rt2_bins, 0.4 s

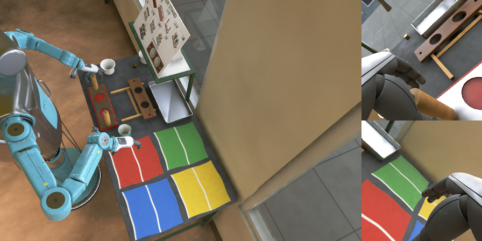R 404 -317 263, 0 0 -100, 100 0 0, 96, tips 15 -12 123, 21 106 124, 4 106 125. L 375 244 123, 0 -2 -100, -100 0 0, 63, tips 15 -8 124, 21 -85 125, 4 -86 125. Base. Camera 312 -867 1500, 28 42 -86, 92 -39 10

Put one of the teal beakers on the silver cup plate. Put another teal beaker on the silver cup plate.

0 132 146 118 128 128 139 0 128 130 128 128 127 128 128 127 128 128 138 129 128 128 128 76 129 130 128 128 125 128 128 125 129 128 128 128
